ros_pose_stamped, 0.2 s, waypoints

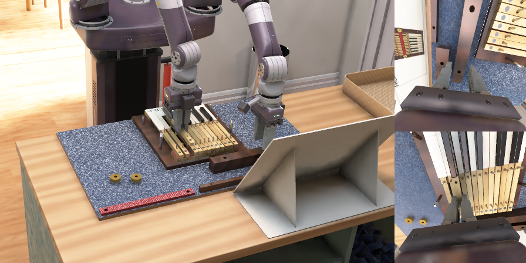R 465 -55 949, 0 0 -100, 1 100 0, 11. L 595 140 941, -1 0 -100, -100 1 1, 40. Base. Camera 1899 -732 1919, -76 39 -53, 42 91 6
right_pose: {position: {x: 0.4648, y: -0.0545, z: 0.9491}, orientation: {x: -0.004, y: -1.000, z: 0.001, w: 0.001}}
right_gripper: {position: 0.0111}
left_pose: {position: {x: 0.5946, y: 0.1396, z: 0.9408}, orientation: {x: 0.705, y: -0.709, z: -0.005, w: 0.003}}
left_gripper: {position: 0.0403}
base: {forward: 0.0000, left: 0.0000, turn_left: 0.000}

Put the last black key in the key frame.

right_pose: {position: {x: 0.4658, y: -0.0543, z: 0.9482}, orientation: {x: 0.000, y: -1.000, z: 0.001, w: -0.003}}
right_gripper: {position: 0.0001}
left_pose: {position: {x: 0.5944, y: 0.1396, z: 0.9410}, orientation: {x: 0.705, y: -0.709, z: -0.005, w: 0.003}}
base: {forward: -0.0001, left: -0.0001, turn_left: 0.000}
